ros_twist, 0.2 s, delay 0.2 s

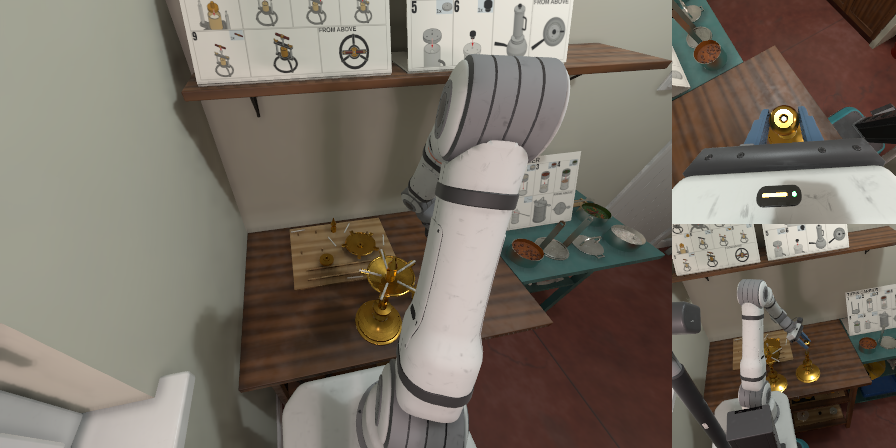R 382 -286 257, -31 -57 -76, -89 46 1, 40. Base. Camera 3 134 823, 69 -14 -71, -19 -98 0

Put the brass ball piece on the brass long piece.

twist: {linear: {x: -0.003, y: -0.003, z: -0.063}, angular: {x: 0.00, y: 0.00, z: 0.00}}
gripper: {position: 0.027}
cmd_vel: {linear: {x: 0.000, y: 0.000}, angular: {z: 0.00}}
